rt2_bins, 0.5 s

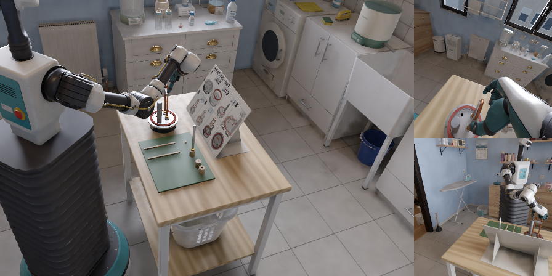R 589 -199 236, -24 24 -94, 72 70 0, 48, tips 15 4 124, 15 89 126, 7 44 74, -10 40 65, -21 39 59. Base. Camera -731 -965 1233, 70 28 -65, 44 -89 9

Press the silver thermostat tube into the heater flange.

0 128 128 138 128 128 128 127 128 128 128 128 128 128 128 128 128 128 128 129 128 128 128 128 128 128
